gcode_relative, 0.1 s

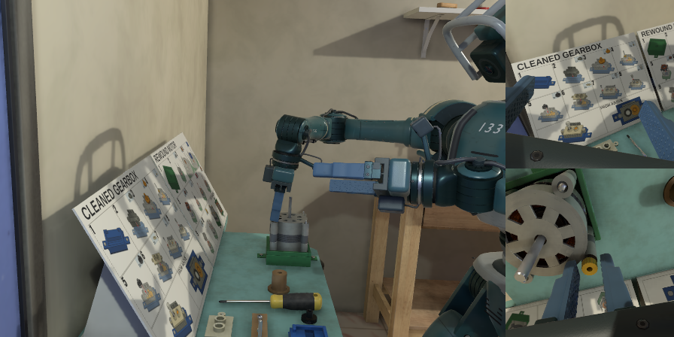R 501 -153 124, 13 -2 -99, 18 98 0, 23. L 476 220 297, 89 -45 -7, -44 -81 -38, 110. Base. Camera 670 921 453, -10 -98 -20, -99 9 4

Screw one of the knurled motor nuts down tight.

T1 G91 G1 X0.0 Y-0.3 Z-0.5 A0.5 B2.2 C0.0 S23.4
